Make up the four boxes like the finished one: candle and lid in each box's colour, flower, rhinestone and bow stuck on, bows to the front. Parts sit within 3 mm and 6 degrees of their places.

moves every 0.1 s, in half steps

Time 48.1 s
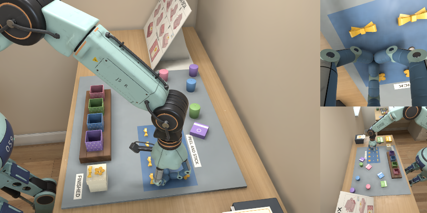C541 R507662363500600500560500580000t500492631i506504630m494504631e437550380

Rt500511492i486492489m515491487
R500504500t500508495i489494492m511493491
Rt500497503i498499503m502499503
hold
R500504500
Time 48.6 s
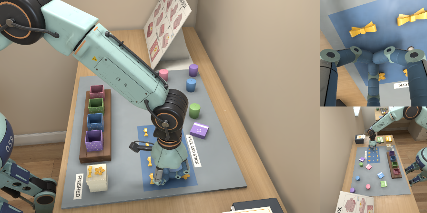C541 R506661364500600500560500580000t500490633i506502632m495503632e437550380

R500506500t500503498i498500499m502499499
R500506500t500509494i491496493m509495493
Rt500514490i485493487m515492486
Rt500513490i484492486m516491485
Rm516491486
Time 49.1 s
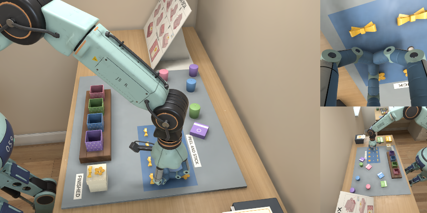C541 R506661364500600500560500580000t500493631i506503631m495503631e437550380

R500500500t500510493i486493489m514492488
Rt500507495i490495492m510495492
Rt500506495i491495493m509495492
Ri491495492m510495492
Rm510495491
R500498500t500505495i493496493m508496492
R500496500t500498498i500500497m500500497
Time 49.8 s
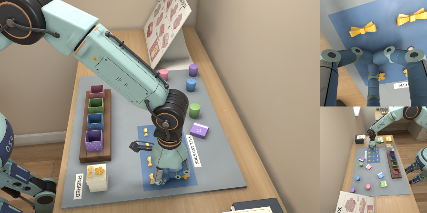C541 R506661364500600500560500580000t500493631i506502631m495503631e437550380

R500492500t500491501i508504501m492505501
R500490500t500489502i511506503m489507502
R500490500
Rt500496501i505503502
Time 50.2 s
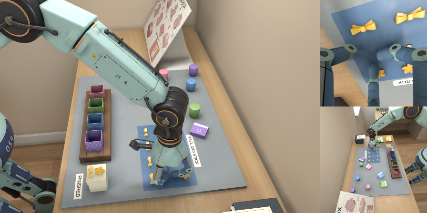C541 R506659364500600500560500580018t500482632i515507632m486508632e436549381

hold
Rt500501500m500500501
Ri499500500m501499500
R500500500500492500500
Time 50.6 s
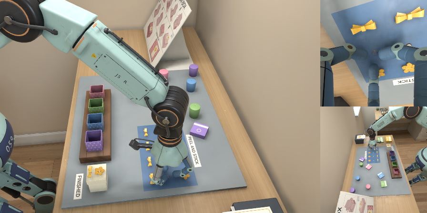C541 R506659364500600500560500580020t500482633i516508633m484509633e436549381

R499502502500476500500
R497506503500466500500
R497508503500462500500t500501500i499500500
R499510502500472500500
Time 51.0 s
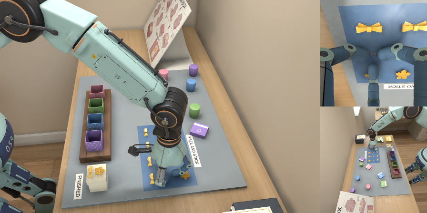C541 R506660364500600500539500592019t500483633i515508633m485509633e436549381

R500512500500486500500
R500512500
R500508500
hold
R500504500i500501500
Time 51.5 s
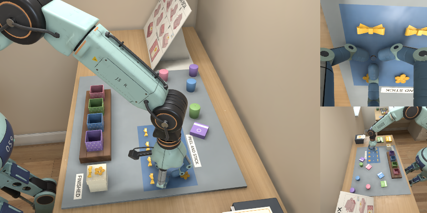C541 R506662364500600500535500594018t500483632i515508632m485509632e437550381

Rm501500500
hold
Ri500501501
Rt500499501
Rt500504501i496498501m504497501
hold
Rt500504500m504497500
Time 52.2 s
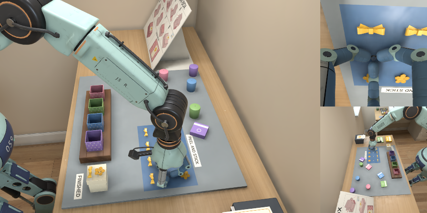C541 R506662364500600500535500594010t500487633i512507633m489507633e437550381

Rt500504500i496497500m505497500
Rt500504500i496497500
Rt500504500i496498500m504498500
Rt500505500i496498500m499500500
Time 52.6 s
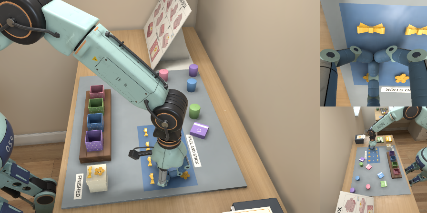C541 R506662364500600500535500594004t500490633i509505633m491505633e437550381

Rt500502498i496498497m504498497
Rt500507494i490494491m511494491
Rt500511490i484490485m517490485
Rt500512490i483490484m518490484
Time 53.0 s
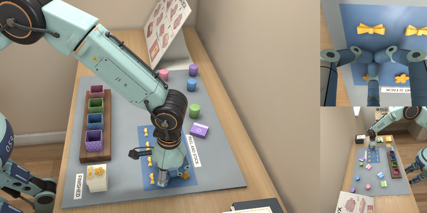C541 R506662364500600500535500594004t500491633i508505633m491505633e437550381

hold
hold
hold
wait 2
R500502500
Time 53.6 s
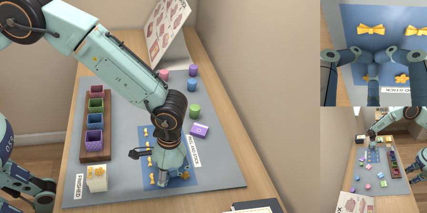C541 R506662364500600500535500594004t500491632i508505633m490505633e437550381

hold
hold
R498500499
hold
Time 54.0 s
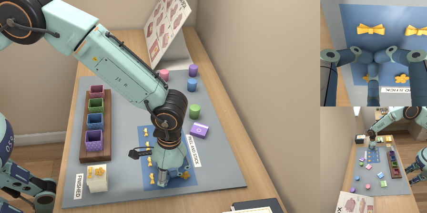C541 R506662364500600500536500593004t500491633i508505633m490505633e437550381

R500500500
R500498500
Rt500510493i486492488m515492488
R500498500
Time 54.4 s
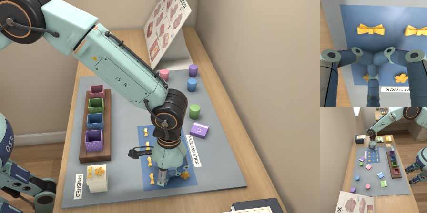C541 R506662364500600500536500593000t500493630i506503630m494503630e436550381

R500496500t500502502i498499502m502499502
Rt500503502i498499502
Rt500501499i498499499m503499498
Rt500509493i489494491m512494490
Rt500508494i491494493m511494492
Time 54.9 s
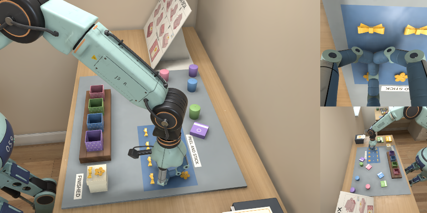C541 R506661364500600500536500593000t500493633i506503632m494503632e436550381

Rt500504498i495497498m506497497
R500498500t500501498i498498498m503498498
R500494500t500496499i503502499m497502499
R500492500t500491500i508505500m492505500
R500488500t500491500i509505501m491505500
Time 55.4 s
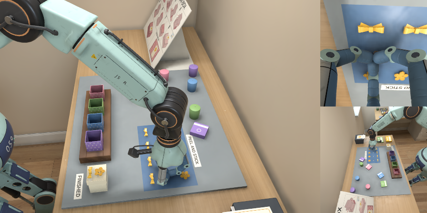C541 R506660364500600500536500593004t500489632i508505631m492505632e436549381

R500490500t500494500i507504501
hold
Ri501501500m499501500
hold
hold
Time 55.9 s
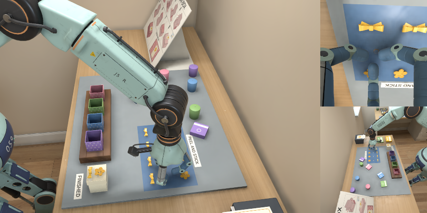C541 R506659364500600500536500593018t500483632i515508632m485508633e436548381

R497502501500494500500
R497504503500486500500
R496506505500480500500
R494510504500478500500
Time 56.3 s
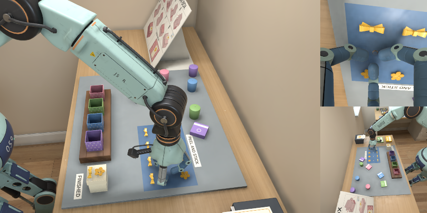C541 R505659365500600500527500596018t500483632i515509632m485508633e436548381

R497512503500486500500
R499514502
R500512500
R500508500
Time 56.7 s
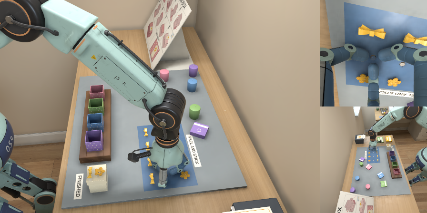C541 R505662365500600500521500598018t500483632i515508632m485508632e436549381

hold
R500506500
Rt500500501i500500501
Rm500500501
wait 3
Ri500500501
Rm500500501
Rt500504501i496498501m504498501
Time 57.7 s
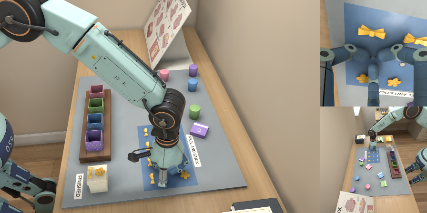C541 R505662365500600500521500598017t500483632i514508632m485508632e436549381

Rm504498500
Rt500504500i496498500m504498500
Rt500504500i496497500m504497500
Rt500504500i496497500m504498500
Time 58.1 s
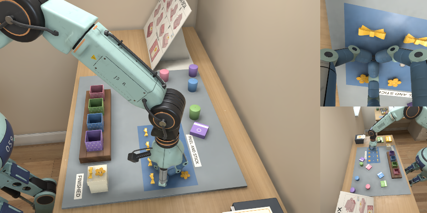C541 R505662365500600500521500598006t500489632i509505632m490505632e436549381

Rm504498501
Rt500499501i496498501m500500501
Rt500503497i495497496m505497496
Rt500508493i489494490m511494490
Rt500513490i484491485m517491484
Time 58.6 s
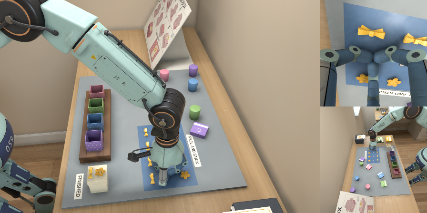C541 R505662365500600500521500598004t500489632i508504632m490505632e436549381

hold
Rm517491485
hold
hold
